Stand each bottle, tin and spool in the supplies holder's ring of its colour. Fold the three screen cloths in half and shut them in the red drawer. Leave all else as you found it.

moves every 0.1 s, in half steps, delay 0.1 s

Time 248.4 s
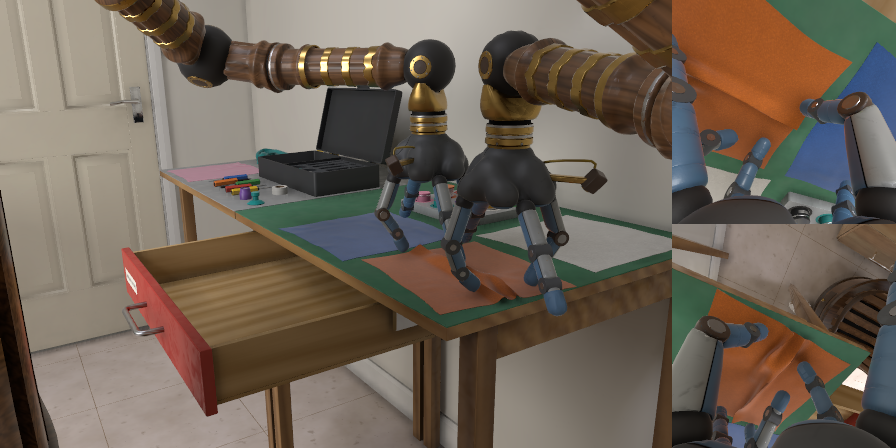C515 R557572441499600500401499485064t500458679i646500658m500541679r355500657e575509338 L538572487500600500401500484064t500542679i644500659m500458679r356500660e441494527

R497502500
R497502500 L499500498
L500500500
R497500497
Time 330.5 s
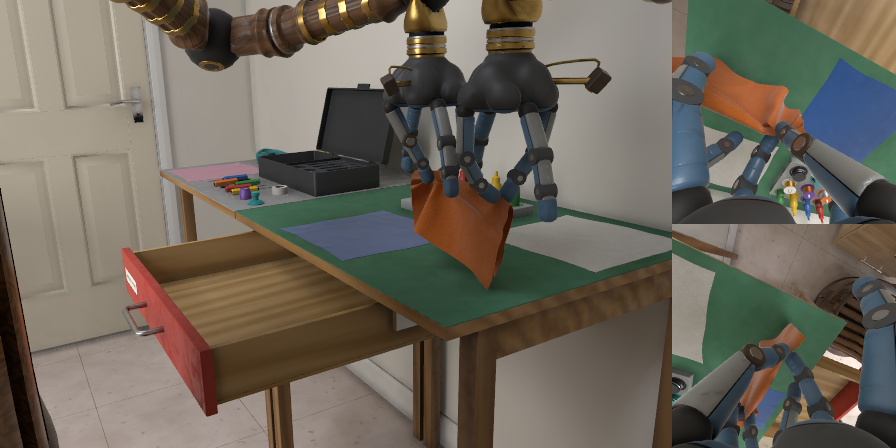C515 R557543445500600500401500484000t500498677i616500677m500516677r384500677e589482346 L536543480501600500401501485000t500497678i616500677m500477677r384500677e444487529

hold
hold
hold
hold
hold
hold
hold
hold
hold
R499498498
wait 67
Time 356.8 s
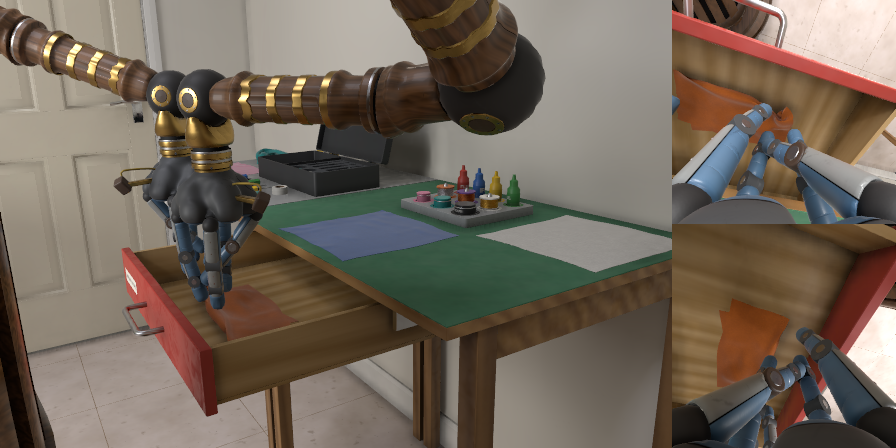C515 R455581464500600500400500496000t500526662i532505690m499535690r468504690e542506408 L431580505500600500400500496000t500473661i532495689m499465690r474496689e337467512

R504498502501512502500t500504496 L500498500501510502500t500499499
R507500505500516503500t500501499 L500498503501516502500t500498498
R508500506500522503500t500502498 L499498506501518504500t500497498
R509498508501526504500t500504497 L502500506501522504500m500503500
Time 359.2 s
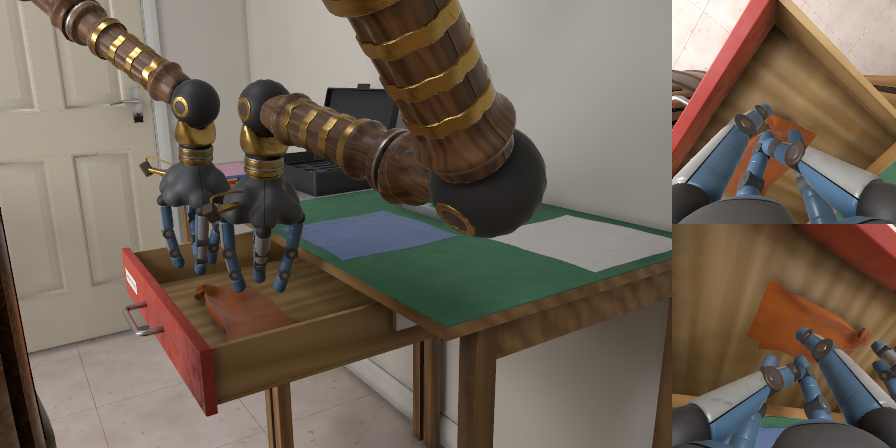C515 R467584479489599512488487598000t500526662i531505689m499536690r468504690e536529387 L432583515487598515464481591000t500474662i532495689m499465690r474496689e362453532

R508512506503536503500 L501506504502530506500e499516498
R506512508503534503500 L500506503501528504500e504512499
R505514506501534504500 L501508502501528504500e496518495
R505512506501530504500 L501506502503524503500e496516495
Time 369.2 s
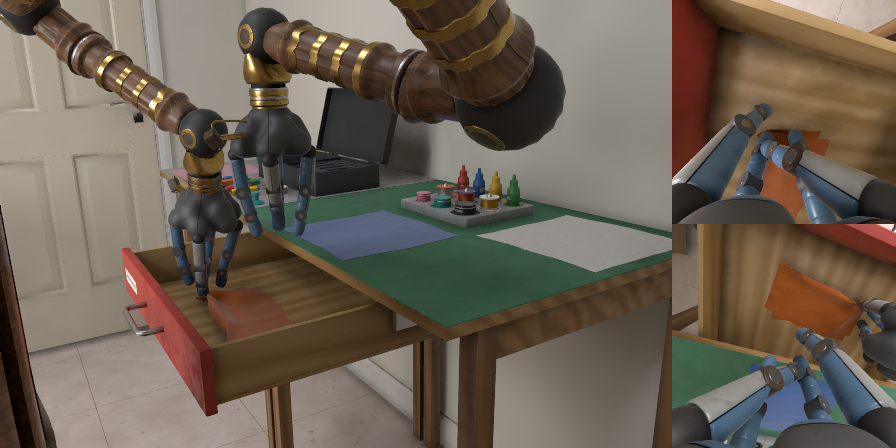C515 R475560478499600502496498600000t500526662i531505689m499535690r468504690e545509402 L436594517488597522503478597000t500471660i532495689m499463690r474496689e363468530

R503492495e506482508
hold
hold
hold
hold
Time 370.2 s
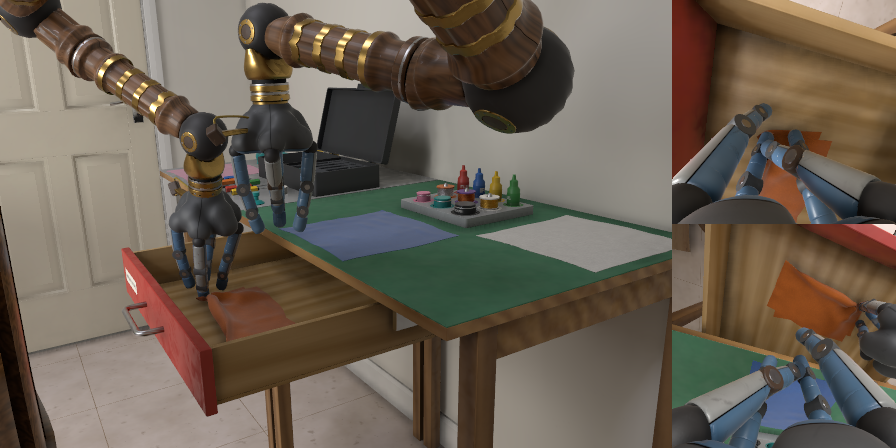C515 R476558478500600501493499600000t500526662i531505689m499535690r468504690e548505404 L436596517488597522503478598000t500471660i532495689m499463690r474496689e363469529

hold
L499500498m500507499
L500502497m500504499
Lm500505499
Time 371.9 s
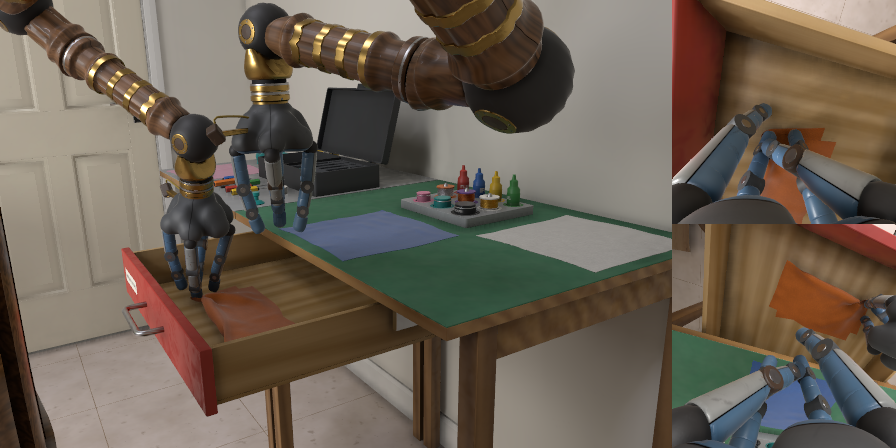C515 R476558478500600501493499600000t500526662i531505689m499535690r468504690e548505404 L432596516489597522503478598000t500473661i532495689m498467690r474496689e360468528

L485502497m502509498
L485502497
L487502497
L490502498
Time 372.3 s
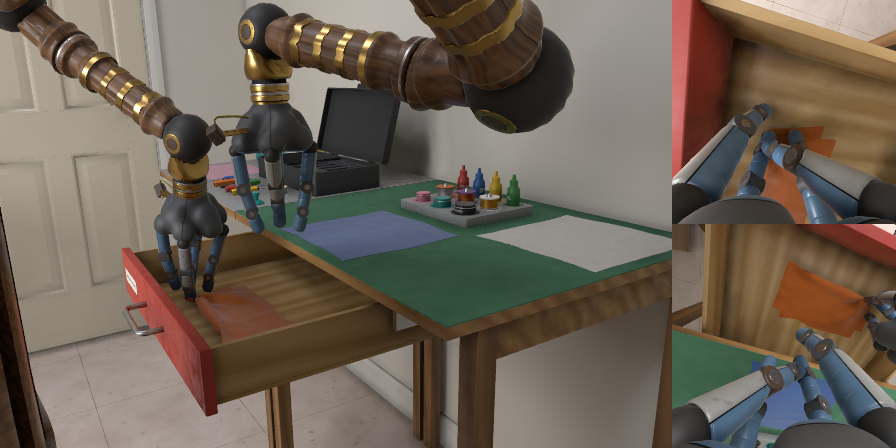C515 R476558478500600501493499600000t500526662i531505689m499535690r468504690e548505404 L429596516489597522503478598000t500473661i532495689m498467690r474496689e357467527

L493502498m502510497
hold
Lm503510497
hold
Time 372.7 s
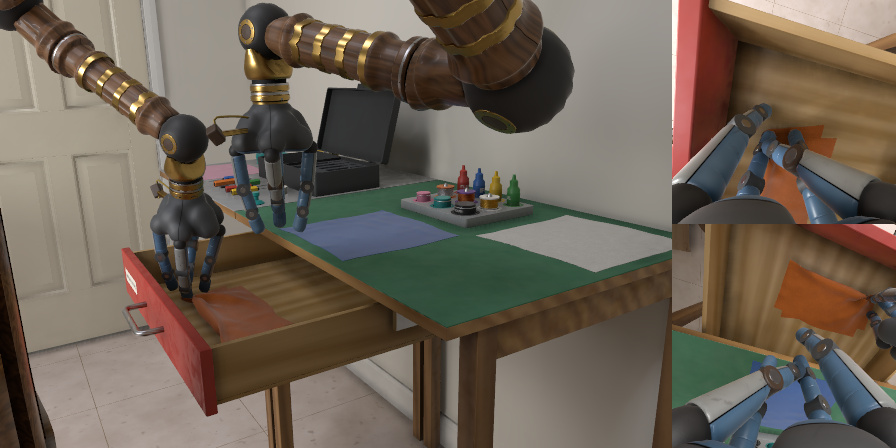C515 R476558478500600501493499600000t500526662i531505689m499535690r468504690e548505404 L428596516489597522503478598000t500473661i532495689m499468689r474496689e356466527

hold
R497504497e502492506 L499494498m502510498
R496508495e506486508 L499488498
R495516494e508482509 L502478499m501506499
R492522494e504492505 L504470499501502502500m500503499
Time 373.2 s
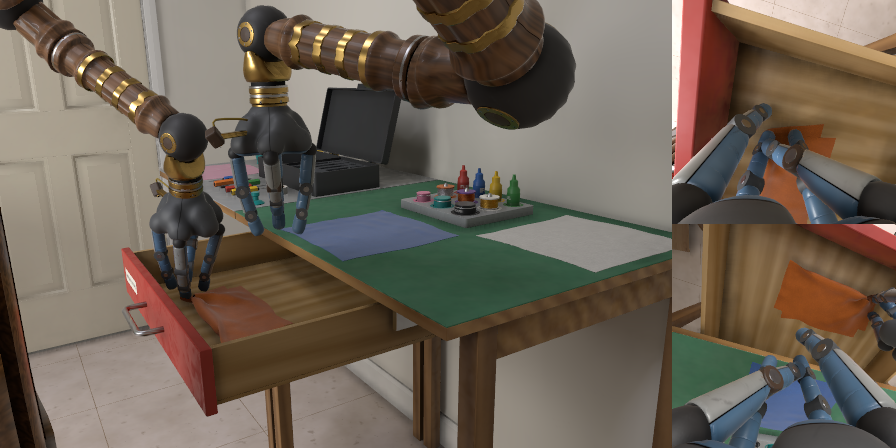C515 R476559478500600501493499600000t500526662i531505689m499535690r468504690e549504404 L427595516488597522503478598000t500473661i532495689m500466690r474496689e356465527

R490528490503506503500e496512493 L504470499498506504500m500503499
R488534489504512505500e495526481 L506476501494512508500
R490536488505516506500e495532475 L514482504492516509500e524488517
R490538490508518506500 L518486509492518512500e515506509
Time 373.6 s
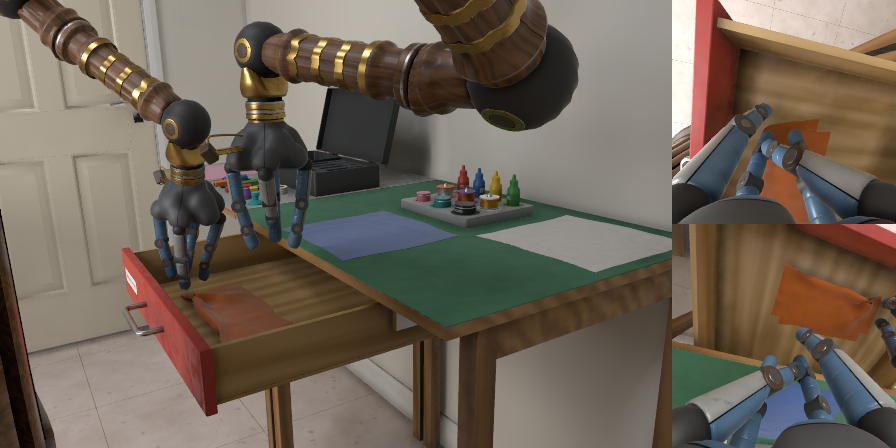C515 R474564477499600502497498600000t500526662i531505689m499535690r468504690e549505403 L428590516487597522507479598000t500472661i532495689m499464690r474496689e359460529

R488538489508518506500 L522490511492518512500
R488536489508518506500 L526492512490518510500m500503499
R491538489508518506500 L529494513490518510500t500499498
R491538492506518508500 L529494513492518512500m500502500
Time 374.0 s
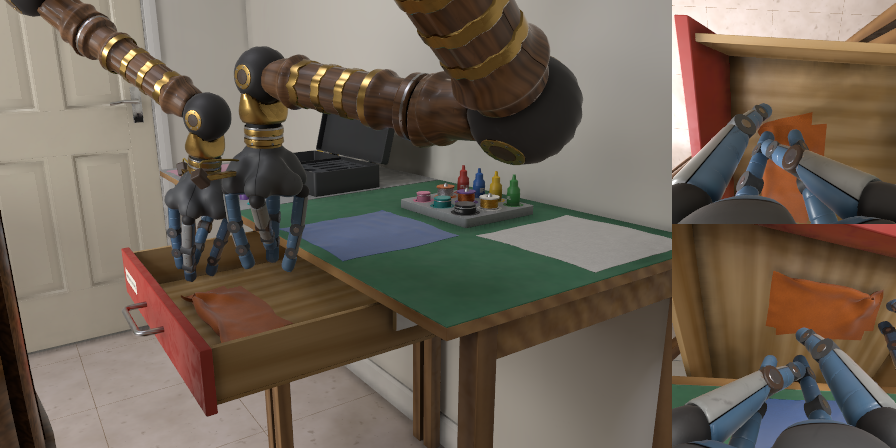C515 R471574475495600508512493599000t500526662i531505689m499535690r468504690e548513396 L433588519481597517523488596000t500472660i532495689m499464690r474496689e366459533

R491538492506518508500 L527500511492518512500m500501500
R492538491508518506500e483542460 L527504511490518510500
R494538492507518505500e481544458 L529508513492518509500t500498498m500503499
R494536492507516505500e484536464 L529512513492518509500
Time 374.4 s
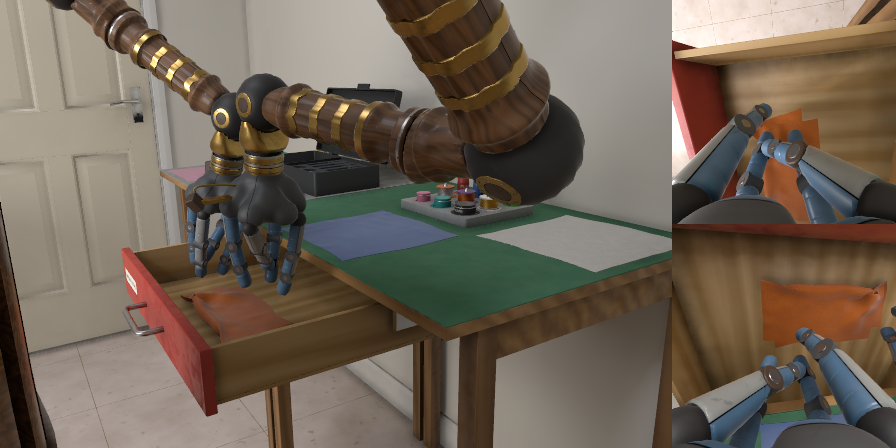C515 R469583474491599513526489596000t500526662i531505689m499535690r468504690e545522387 L439588522474596513537497593000t500473660i532495689m499464690r473496689e379457538

R496534493505510503500e488524473 L525514511495512507500m500502500e529530504
R496528495504506502500e492514484 L522514508498506504500e502548493
R497520497 L512512505e499538493
R497512497 L508506504m500504499
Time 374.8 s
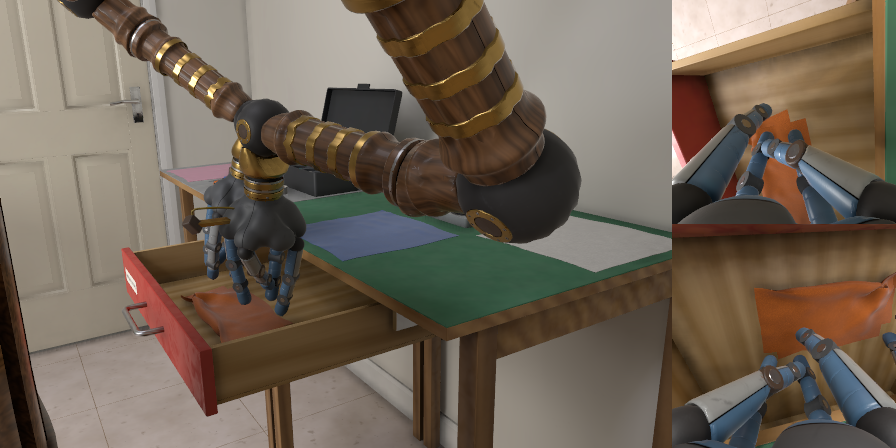C515 R468591473490598517535487593000t500526662i531505689m499535690r468504690e542528381 L445591525470595512546503589000t500473660i532495689m499463691r473496689e385462539

R499504496 L506502501
hold
hold
hold
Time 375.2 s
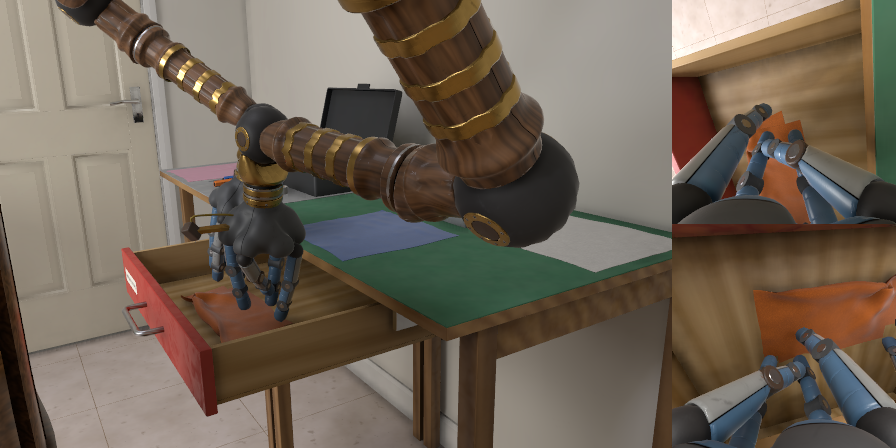C515 R468592473490598518535487593000t500526662i531505689m499535690r468504690e541529380 L446592525470595512546503589000t500473660i532495689m499464690r473496689e386464539

hold
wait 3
R499502496 L499502498m500502499
R499508496 L499506498
R500512497 L497510497m500501500
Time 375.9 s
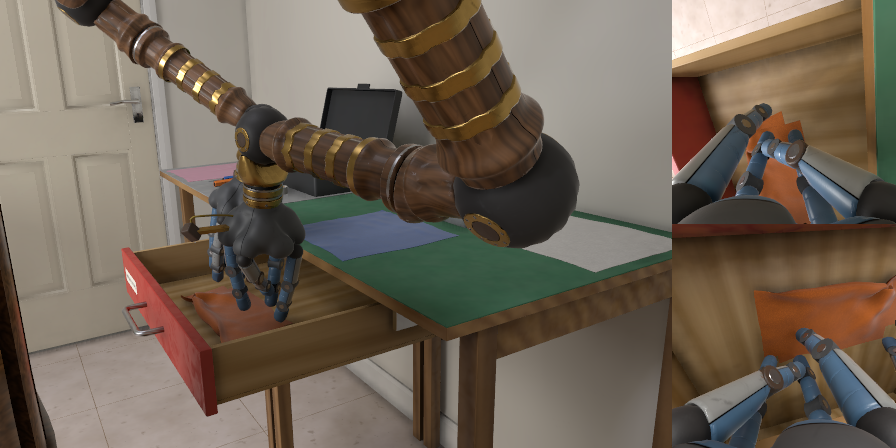C515 R467593473490598518535487593000t500526662i531505689m499535690r468504690e541529380 L446593525470595512546503589000t500472660i532495689m499465690r473496689e386464539

R500514497 L497510497m500499500
R500512497 L499510498
R500510497 L500508500m500502500
Lt500502503m500500501
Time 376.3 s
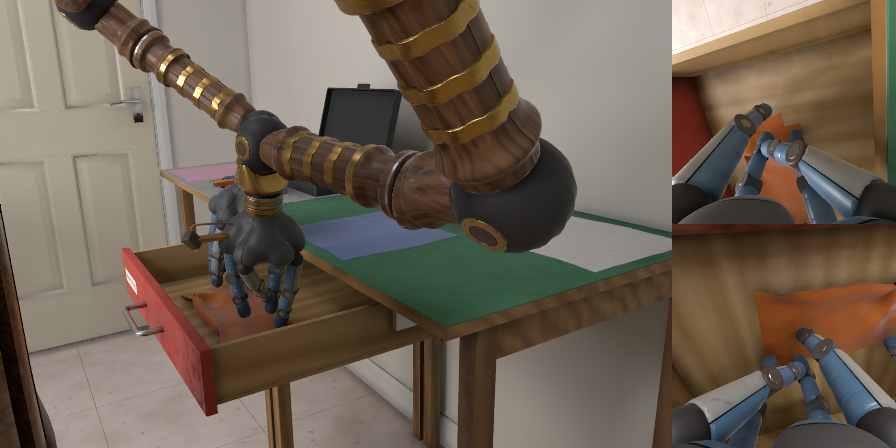C515 R468596473490598518535487593000t500526662i531505689m499535690r468504690e541530379 L446596525470595512546503589000t500472659i532495689m499463690r473496689e386466538

hold
L500498497t500499499m500505499
Lt500497497m500505499
R499500498 Lt500497497
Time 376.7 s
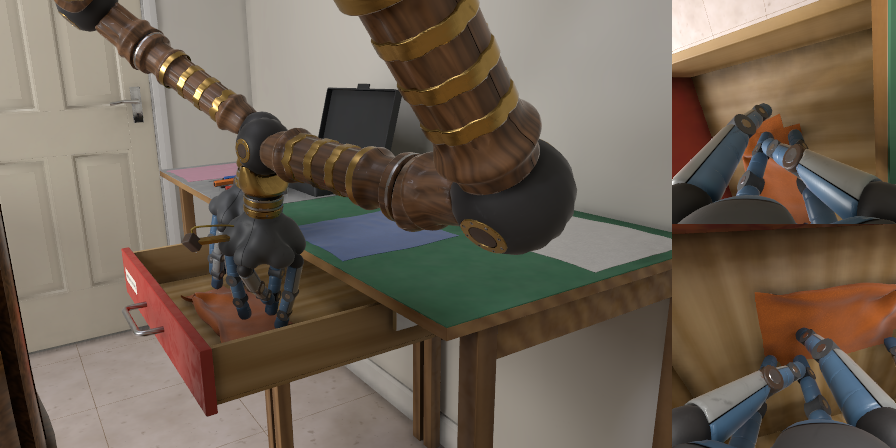C515 R468596473490598518535487593000t500526662i531505689m499535690r468504690e540530379 L446596526470595512546503589000t500473662i532495689m499462691r473496689e386467538

Lt500498499m500504499
L500500497m500505499
Lt500497497
R500500497
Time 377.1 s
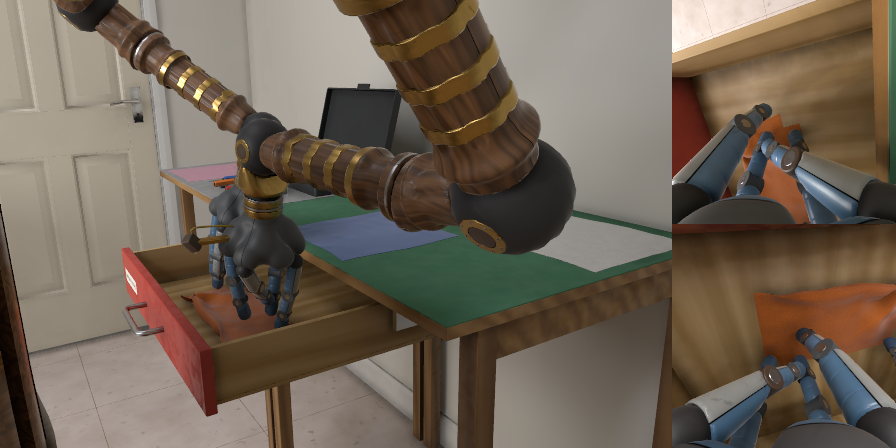C515 R467597473490598518535487593000t500526662i531505689m499535690r468504690e540530379 L446596525470595512546503589000t500473661i532495689m499464690r473496689e386467538

L499498498
L499500498
Lt500498498
Lr494500501
Lr492500501
Lt500498499r491500501
Lr490501501
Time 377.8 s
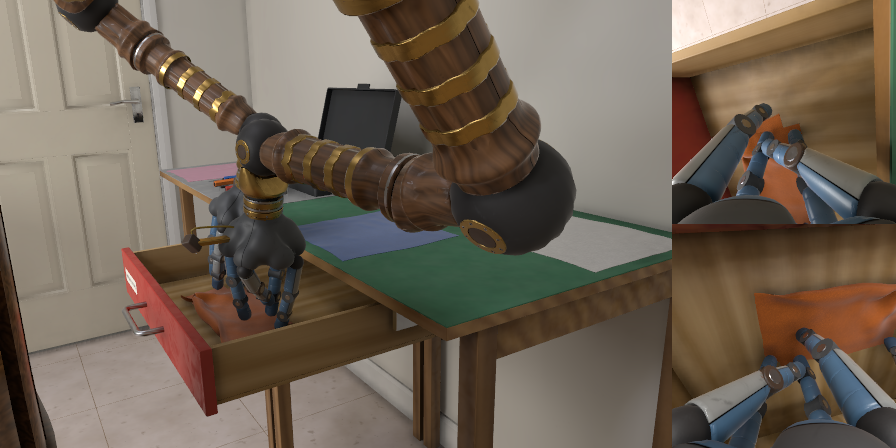C515 R468597473490598518535487593000t500526662i531505689m499535690r468504690e540530379 L446596526470595512546503589000t500473661i532495689m499464691r474496689e386467538

R502500499 L497500497t500497497r489501501
R501500502 L495500497r487501500
R504500505r498500500 L492500496
R505500506 L489502496r487500499
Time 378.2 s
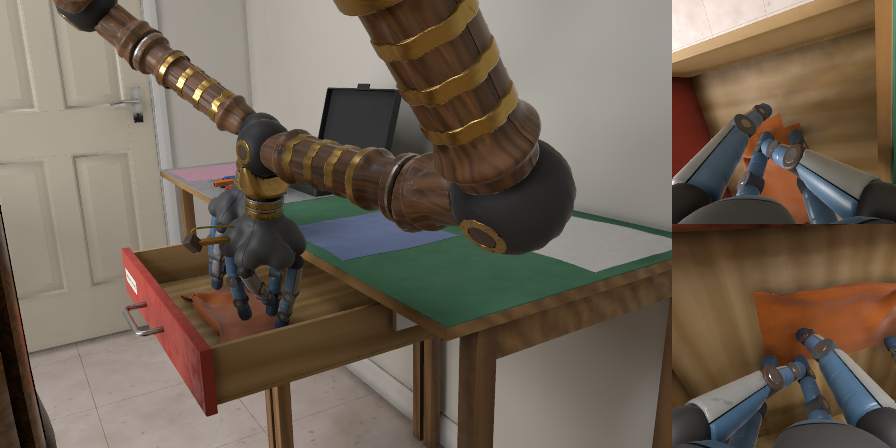C515 R468597473490598518535487593000t500526662i531505689m499535690r468503690e540530379 L446596525471595512546503589000t500472661i532495689m499464691r472497689e386467538

R505500506r498500500 L489502496t500498498r490499500
R505500506r499500500 L488500495r490498502
R505500506 L486500496r492498502
R505500506r499501500 L486502496t500499499r495498502
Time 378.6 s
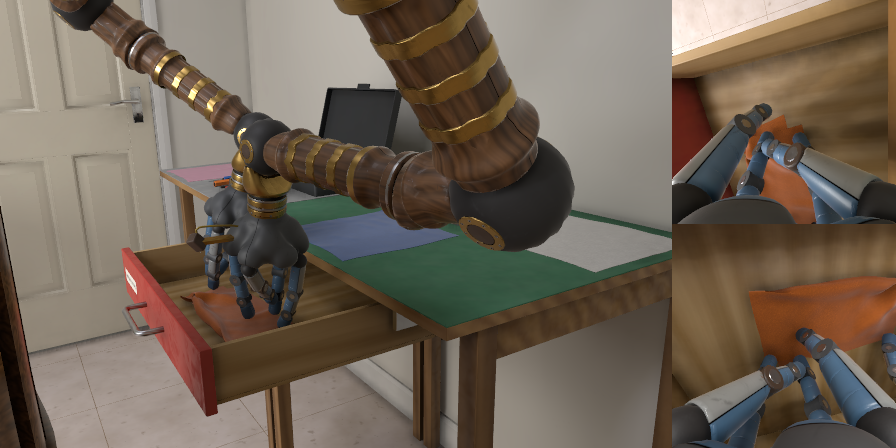C515 R469597475490598518535487593000t500526662i531505689m499535690r468503689e540529380 L443596525471595512546503589000t500473661i532495689m499464691r465498687e384466538

R505500506 L486502496r496497502
R506500508 L488502495r497497502
R505500506 L489502496
R503500503r498502501 Lr497498501
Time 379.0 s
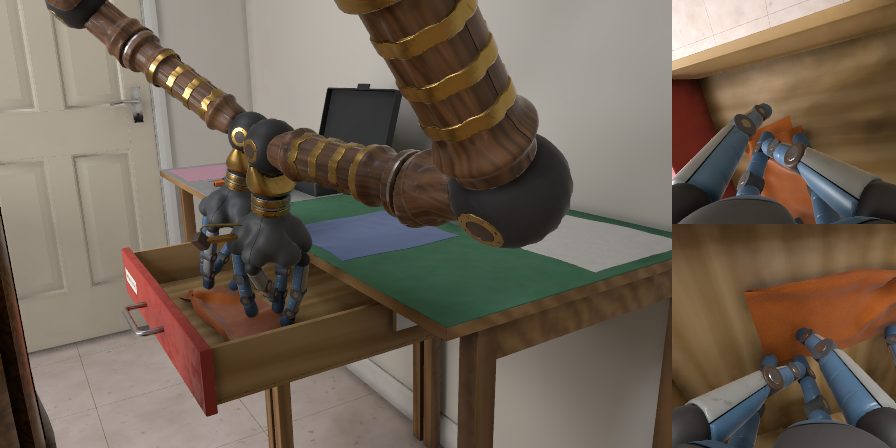C515 R470597477490598518535487593000t500526662i531505689m499535690r470503689e540529381 L441596525471595512546503589000t500473661i532495689m499464691r465497688e382465537

L495502497r497498501
Rr497502501 Lr498498501
hold
Rr496502501 Lr499499501
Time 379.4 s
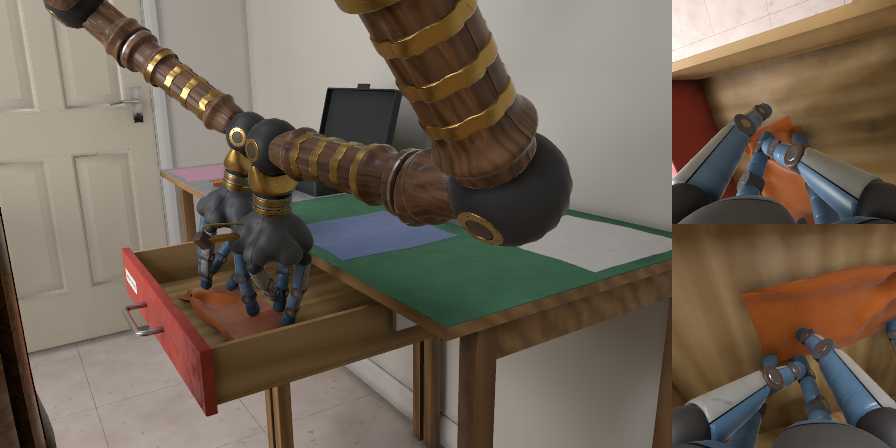C515 R470597477490598518535487593000t500526662i531505689m499535690r470503689e540529381 L440596525471595512546503589000t500473661i532495689m499464691r466496689e381465537

hold
Rr495502501 Lr499499501
R500490497r495501501 L499492498r499500501
R500478497 L499480498r500500501
R500466497r500499500 L499466496r500501501
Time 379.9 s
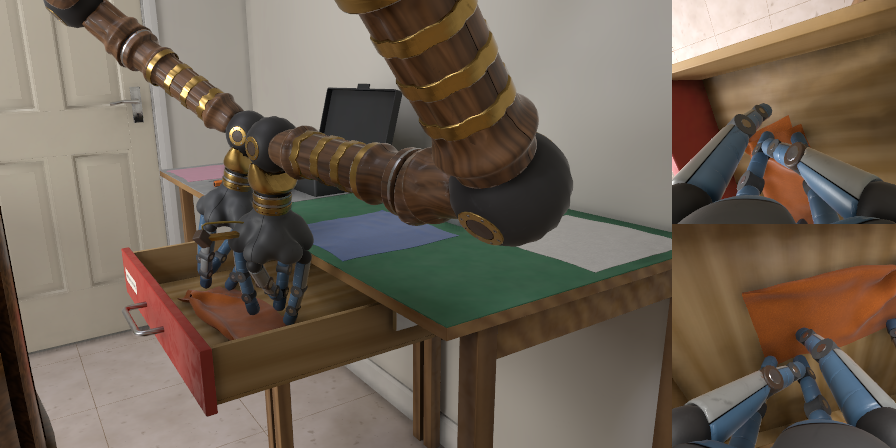C515 R470596477490598518535487593000t500526662i531505689m499535690r466505690e540529381 L440595525471595512546503589000t500473661i532495689m499464691r466495690e381465537

R500460497r502499499 L499458496r502501500
R499458498 L499456498r502501499
R499458498r501499500e510484518 L500458500r500500499
R499464498 L500464497r500500499
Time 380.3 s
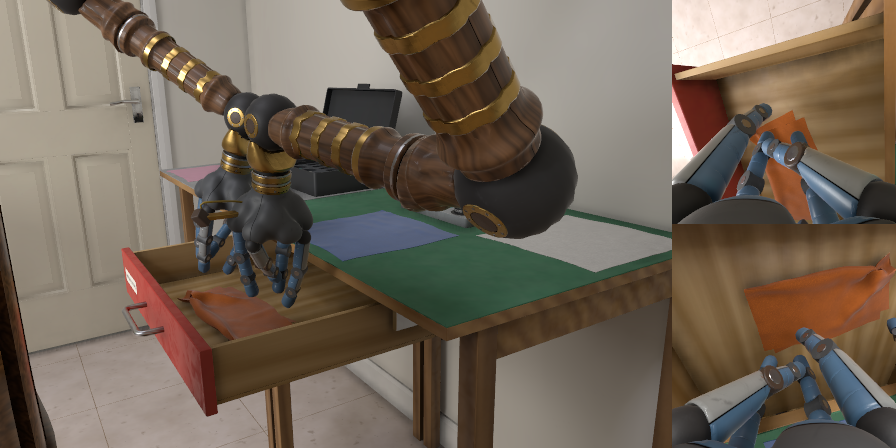C515 R471588477490598518535487593000t500526662i531505689m499535690r468504689e542527383 L440587525471595512546503589000t500473661i532495689m499464691r468496690e380459538

R500472497 L500472497
R499484496 L500484497
L499494498t500499499m500503499r500500501
R499498498
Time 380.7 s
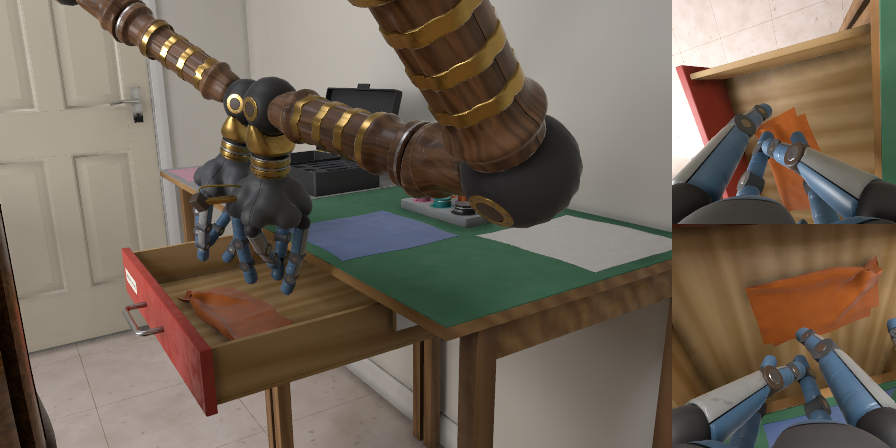C515 R471582477490598518535487593000t500526662i531505689m499535690r468503690e543525384 L440581525471595512546503589000t500473661i532495689m499464691r468496689e379455538

hold
Lt500504503i502504500m501497500r498504500
Lm501498500
Li502504500m501498500
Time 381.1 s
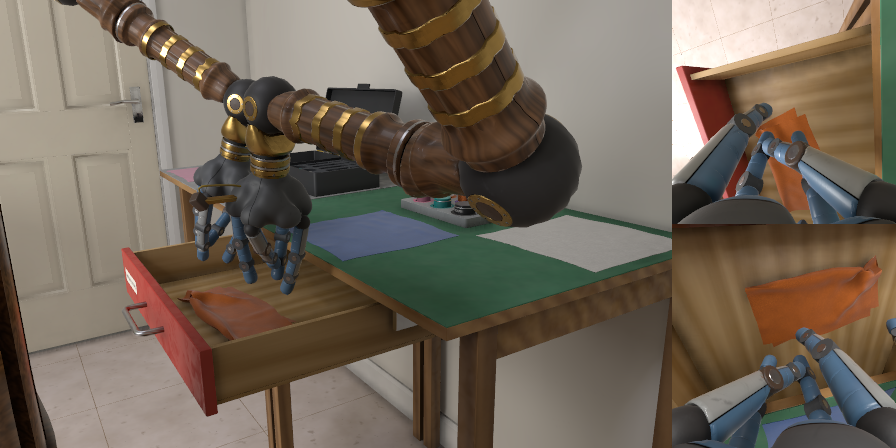C515 R470582477490598518535487593000t500526662i531505689m499535690r468503690e543525385 L440581525470595512546503589000t500475663i532497689m499464690r467499690e379455538

Lt500502501i502502500m500498500r498501500
Li502501500m500498500r498500500
Lt500505504i502500500m500498500r498500500
Lt500506505i502500500m500498500r498500500
Lt500506504i502500500m500498500r498500500
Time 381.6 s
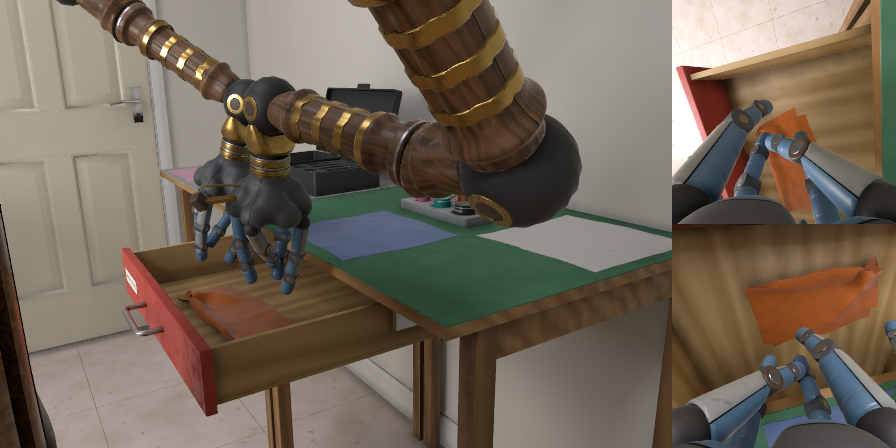C515 R470582477490598518535487593000t500526662i531505689m499535690r468503690e543525384 L440581525470595512546503589000t500480667i535500689m500461690r464500690e379455538

Lt500505503i502500500m500498500r498500500
Lt500505503i502500500m500498500r498500500
Lt500505503i502500500m500498500r498500500
Lt500504502i502500500m500497500r498500500
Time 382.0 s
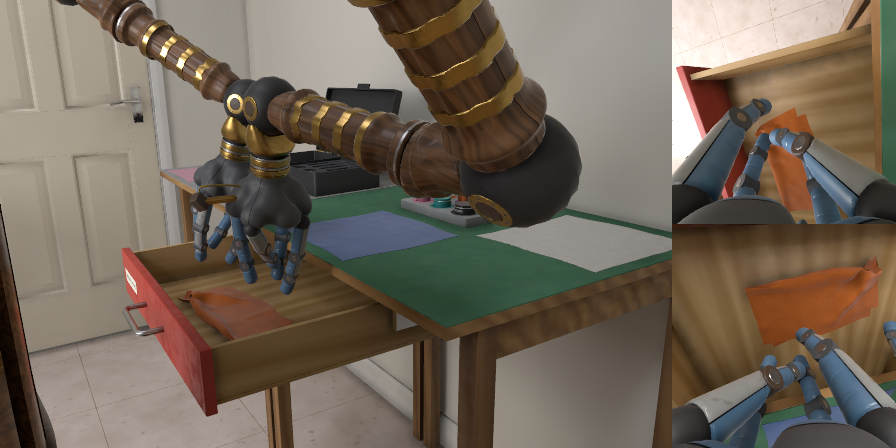C515 R470582477490598518535487593000t500526662i531505689m499535690r468503690e543525384 L440581525470595512546503589009t500487671i537500689m500459690r462500690e379455538

Lt500504502i502500500m500497500r498500500
Rt500496503i502496500m501502500r498497500 Lt500505502i502500500m500496500r498500500
Lt500505503i502500500m500496500r498500500
Ri502496500m501502500 Lt500506503i502500500m500495500r498500500
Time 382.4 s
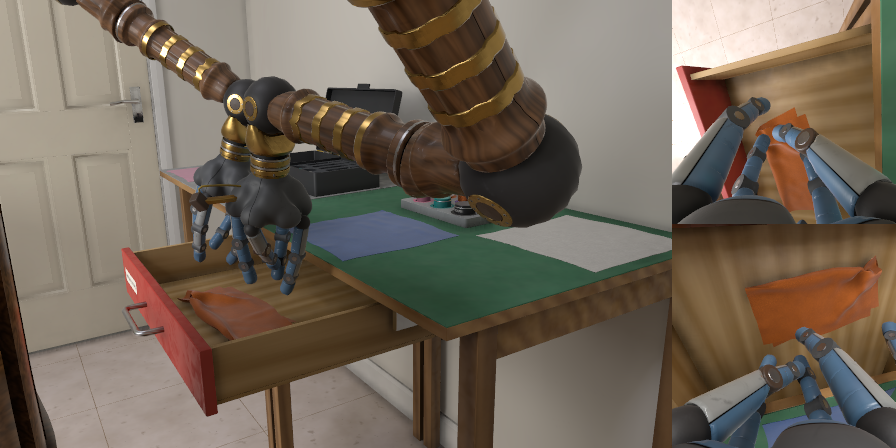C515 R470582477490598518535487593000t500524663i532503689m499535690r467502690e543525384 L440582525470595512546503589018t500493674i540500689m500455690r460500690e379455538

Rt500498501i502498500m500502500r498499500 Lt500507503i502500500m500494501r498500500
Ri502499500m500502500r498499500 Lt500506503i502500500m500494501r498500500
Rt500495503i502500500m500502500r498500500 Lt500507503i502500500m500494500r498500500
Rt500494504i502500500m500502500r498500500 Lt500508503i502500500r498500500
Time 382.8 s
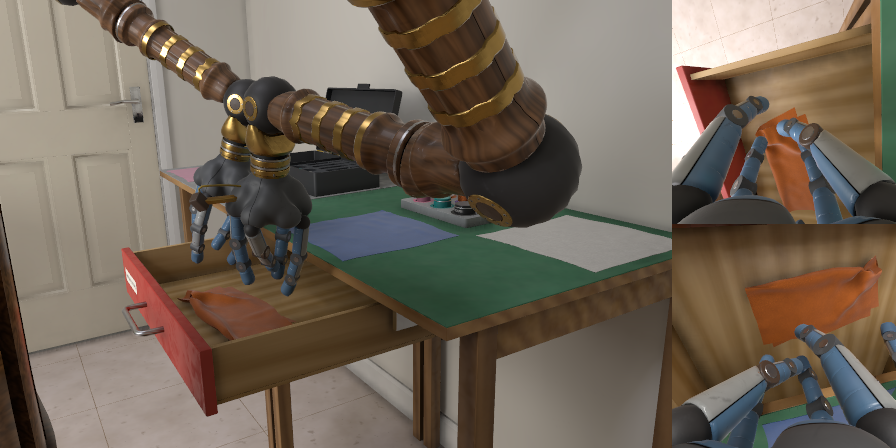C515 R470582477490598518535487593000t500521665i534500689m500537690r465500690e543525384 L440582525470595512546503589033t500501678i542500689m500448691r458500690e379455538

Rt500493505i502500500m500502500r498500500 Lt500507503i502500500m500496500r498500500
Rt500493505i502500500m500502500r498500500 Lt500508503i502500500m500494500r498500500
Rt500493505i502500500m500502500r498500500 Lt500508503i502500500m500494500r498500500
Rt500495503i502500500m500502500r498500500 Lt500508503i502500500m500494500r498500500
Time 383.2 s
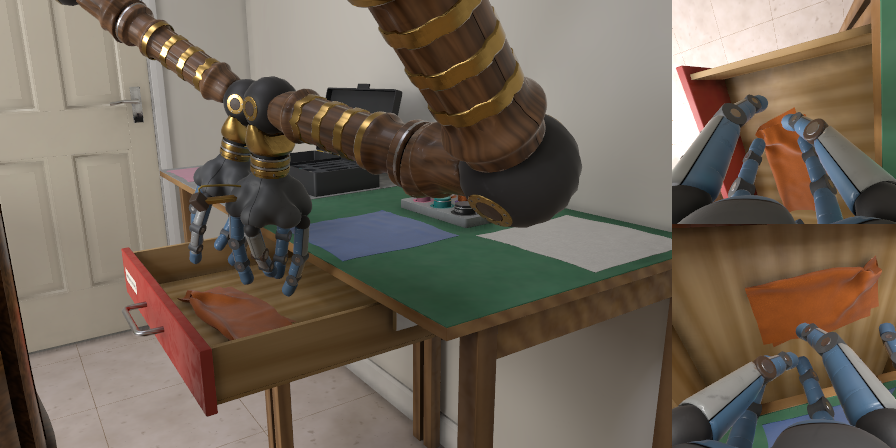C515 R470582477490598518535487593008t500512672i536500689m500539690r463500690e543525384 L440582525470595512546503589049t500511682i544500689m500443690r455500690e379455538

Rt500497502i502500500m500502500r498500500 Lt500509503i502500500m500494500r498500500
Rt500497501i502500500m500503500r498500500 Lt500509503i502500500m500494500r498500500
Rt500497501i502500500m500503500r498500500 L500496497t500509503i502500500m500495500r498500500
R500494497t500497501i502500500m500504500r498500500 L500492497t500509502i502500500m500495500r498500500
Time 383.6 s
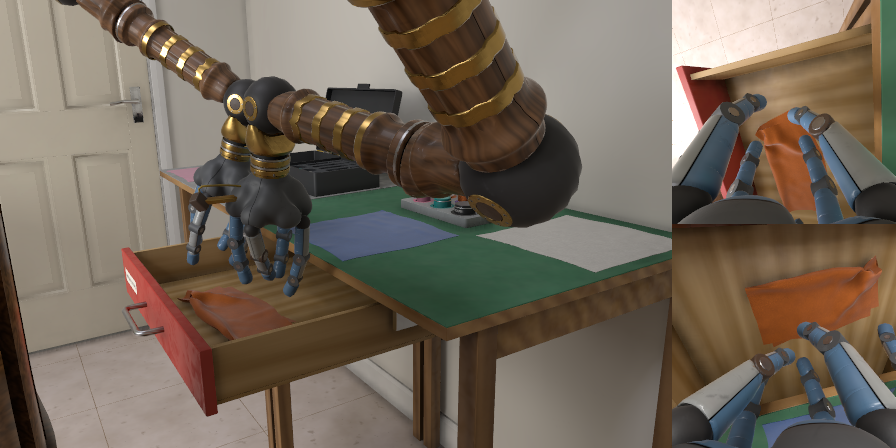C515 R470582477490598518535487593015t500507674i538500689m500542690r461500690e543525384 L440581525470595512546503589067t500522686i546500689m500436690r453500690e379455538

R500488497t500495502i502500500m500504500r498500500 L500486497t500509502i502500500m500495500r498500500
R500478497t500494503i502500500m500505501r498500500 L499478498t500509502r498500500
R500468497500498500500t500494503i502500500m500506501r498500500 L499470498500498500500t500509502m500497499r498500500
R502458496499492498500t500493503i502500500m500505501r498500500 L502460499500492497500t500509502m500497499r498500500
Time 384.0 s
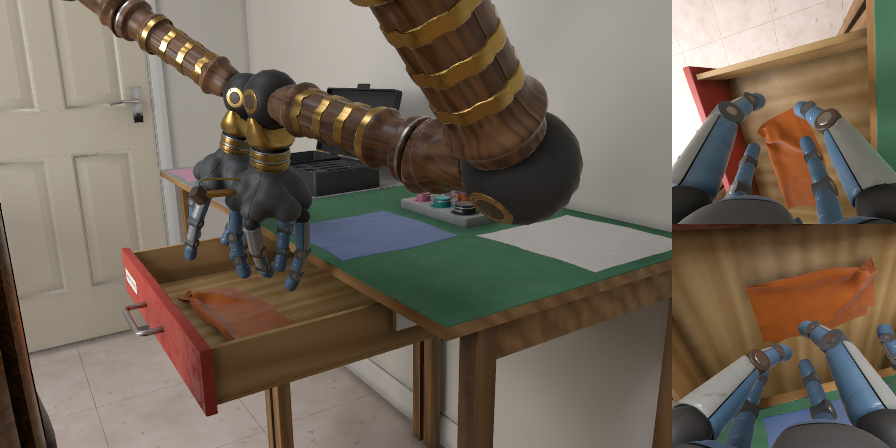C515 R471579477490598518535487593027t500501677i541500689m500548690r459500690e544525385 L440578525470595512546503589083t500534688i548500689m500431690r451500690e378453538

R503454497497486497500t500494503i502500500m500503500r498500500 L503454497501484494500t500509501m500496499
R503454497496482495500t500493503i502500500m500503500r498500500e517464533 L504456499501478492500t500509501m500494500
R506458498496480495500t500493503i502500500r498500500 L507458499500476490500t500509501m500494499
R515460503496478495500t500493502i502500500m500503500r498500500 L514460504500474490500t500509501m500495499
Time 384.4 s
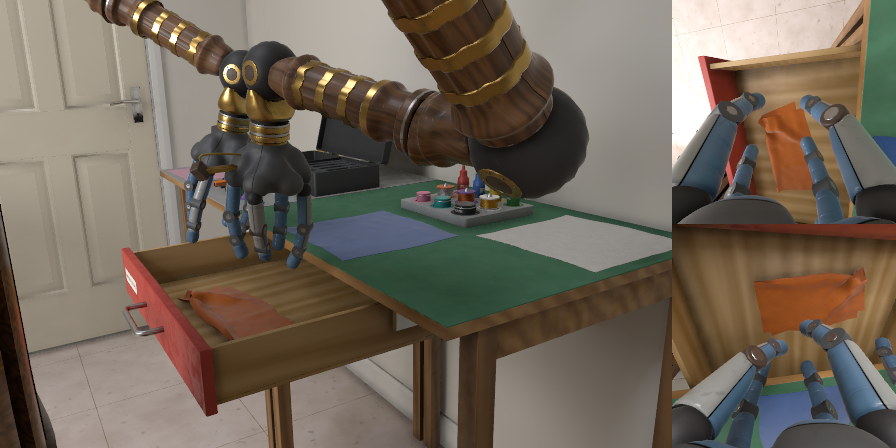C515 R471569477490598515524488596040t500493681i543500689m500552691r456500690e546519389 L441569525474596509534501594101t500546690i548500689m500425690r449500690e373448537

R526464507495478494500t500493502i502500500m500503500r498500500 L524466507501474489500t500509501m500496499
R539468512495478494500t500492503i502500500m500504500r498500500 L540470511501474489500t500509501m500494499
R548472517496478495500t500491503i502500500m500504500r498500500 L552474516500474490500t500509500m500494499
R557478523496478495500t500491503i502500500m500504500r498500500 L559478521500474490500t500509500m500494499
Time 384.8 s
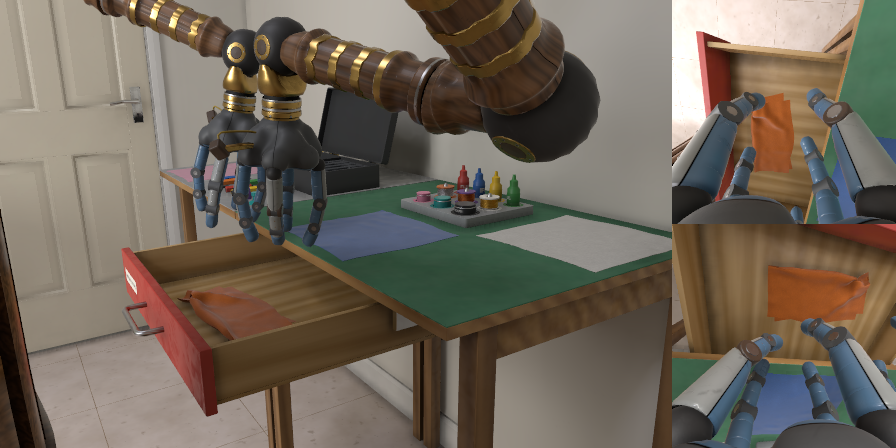C515 R477563479492599511509490599051t500484684i545500689m500555691r454500690e551512395 L447562526480598505517498599115t500556691i548500689m500421688r449500690e369446535

R559484524495478494500t500492502i502500500m500504500r498500500e525456518 L562484522501472489500t500509500m500494499
R555490522495476494500t500491502i502500500m500504500r498500500 L558492520501472489500t500509500m500494499
R551494521496476495500t500491502i502500500m500504500r498500500 L554496518501474489500t500509499m500495499
R549498522496478495500t500491502m500504500r498500500 L551498518501474489500t500509499m500496499
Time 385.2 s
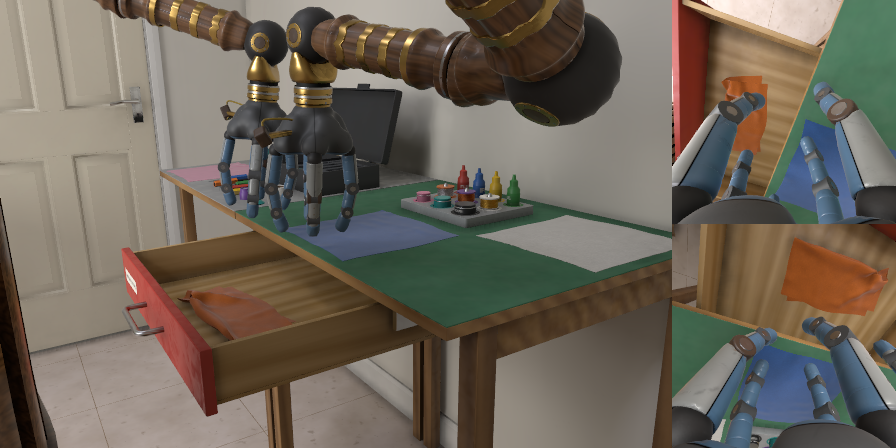C515 R489560484494600506490494599067t500473687i547500689m500560691r452500690e556503397 L461559531487599501496498600135t500568691i548500689m500413687r449500690e373450537

R549500522496478493500t500491502m500504500r498500500 L554498518501474489500t500509499m500496499e524520507
R551500521496478493500t500491502 L554500518503474487500t500509499m500496499
R552500522496478495500t500491501m500503500 L555500520504474489500t500509499m500496499
R550500523497482497500t500491501m500503500 L554500518501478492500t500509498m500496499
